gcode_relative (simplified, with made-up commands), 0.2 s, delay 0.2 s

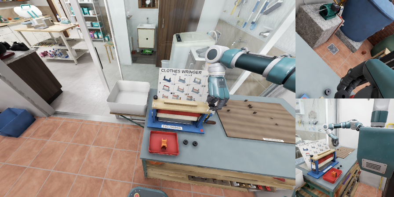R 498 -252 244, 0 2 -100, -97 -23 0, 18, tips 14 29 124, 24 61 126, 6 62 125, -10 43 56, -22 41 51. Base. Camera 135 8 622, 69 10 -72, 14 -99 0

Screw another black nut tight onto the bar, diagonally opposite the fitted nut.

G91 G1 X0.4 Y-0.5 Z-0.1 A-0.1 B0.1 C0.1 S3.2
